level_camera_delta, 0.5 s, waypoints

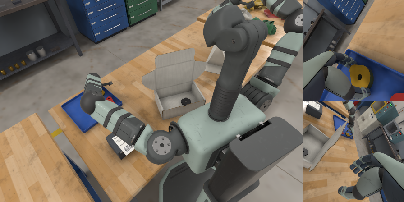R 286 450 833, 0 100 -1, -100 0 6, 44, tips 12 12 105, 18 68 105, 3 68 105, -11 68 102. L -379 796 764, 0 100 1, 46 1 -89, 57, tips 13 -7 104, 21 -75 105, 5 -78 105, -8 -34 52. Base. Camera 814, -5 76 65, 100 7 0

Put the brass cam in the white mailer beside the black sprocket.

R500500500500500500501t500500500i500500500m500500500r500499500 L499462500500500500484t501478497i499512500m500513499r500500497 B500500500
